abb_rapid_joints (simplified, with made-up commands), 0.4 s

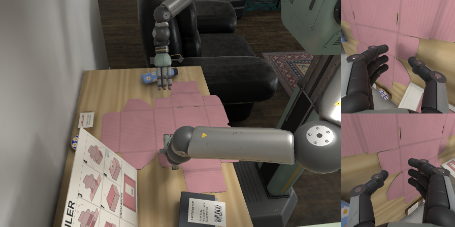R joints 57 47 -83 78 -53 14 25, 527 -192 84, -1 56 -83, 0 83 56, 40, tips 0 -30 145, 23 28 146, 0 28 146, -23 28 146. L joints 56 47 -83 79 -52 12 26, 528 187 89, 0 -56 -83, 0 83 -56, 40, tips 0 30 145, 23 -28 147, 0 -28 147, -23 -28 147. Torso joints 872. Base. Camera 618 734 852, -10 -69 -72, -99 11 3
T_ROB_R: MoveAbsJ [56.6,46.8,-83.5,77.7,-52.6,13.7,25.1], v10, fine, tool0;
T_ROB_R: g_MoveTo 39.8;
T_ROB_R: Set_thumb [0.0,-29.6,144.9];
T_ROB_R: Set_index [23.0,28.0,146.3];
T_ROB_R: Set_middle [0.0,28.0,146.3];
T_ROB_R: Set_ring [-23.0,28.0,146.3];
T_ROB_L: MoveAbsJ [56.3,47.2,-82.6,79.3,-52.4,12.4,26.0], v10, fine, tool0;
T_ROB_L: g_MoveTo 39.9;
T_ROB_L: Set_thumb [0.0,30.0,145.2];
T_ROB_L: Set_index [23.0,-27.7,146.6];
T_ROB_L: Set_middle [0.0,-27.7,146.6];
T_ROB_L: Set_ring [-23.0,-27.7,146.6];
Set_torso [871.6];
Set_base [0.0,0.0,0.0];

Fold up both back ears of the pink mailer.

T_ROB_R: MoveAbsJ [54.4,44.5,-84.2,73.4,-50.1,13.6,23.0], v80, fine, tool0;
T_ROB_R: g_MoveTo 39.5;
T_ROB_R: Set_thumb [0.0,-29.5,145.0];
T_ROB_R: Set_index [23.0,27.4,146.5];
T_ROB_R: Set_middle [0.0,27.4,146.5];
T_ROB_R: Set_ring [-23.0,27.4,146.5];
T_ROB_L: MoveAbsJ [54.2,44.8,-83.6,74.5,-50.2,13.0,23.2], v80, fine, tool0;
T_ROB_L: g_MoveTo 39.7;
T_ROB_L: Set_thumb [0.0,29.9,145.3];
T_ROB_L: Set_index [23.0,-27.5,146.9];
T_ROB_L: Set_middle [0.0,-27.5,146.9];
T_ROB_L: Set_ring [-23.0,-27.5,146.9];
Set_base [0.1,0.0,0.0];
